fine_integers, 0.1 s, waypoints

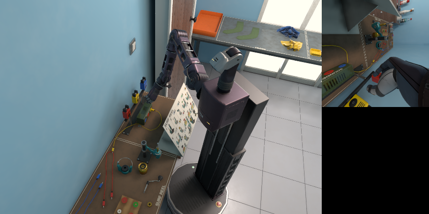R 226 -447 237, 39 -51 -77, 61 77 -20, 15, tips 13 20 104, 12 58 105, 5 37 62, -9 33 56, -18 33 50. Base. Camera 685 534 1373, -33 -58 -74, -88 48 2
22621,-44721,23692,7405,24112,-5289,1472,1267,2009,10428,1232,5819,10529,548,3664,6237,-862,3344,5600,-1835,3265,5018,0,0,0

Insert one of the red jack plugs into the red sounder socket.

22350,-44802,23692,7413,24109,-5284,1463,1277,1942,10448,1217,5784,10526,538,3591,6220,-867,3340,5593,-1853,3377,4889,1302,726,546
